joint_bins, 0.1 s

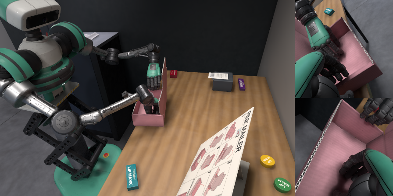R joints 55 9 -49 68 64 -75 -49, 523 48 19, 0 -5 -100, 5 100 -5, 33, tips 15 23 124, 21 72 126, 4 71 126, -12 71 122, -27 72 109. L joints 39 40 -21 90 81 -92 -61, 494 224 87, 0 1 -100, -11 99 1, 29, tips 15 -26 122, 21 -70 126, 4 -70 125, -13 -71 122, -27 -73 109. Torso joints 256. Base. Camera 752 -672 649, -26 78 -57, 96 25 -9

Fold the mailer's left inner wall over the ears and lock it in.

128 128 128 128 128 128 128 107 128 128 128 128 128 128 128 127 128 128 128 128 128 128 128 127 128 128 127 128 129 126 83 128 128 128 128 128 128 128 128 128 128 128 128 128 128 128 128 128 128 128
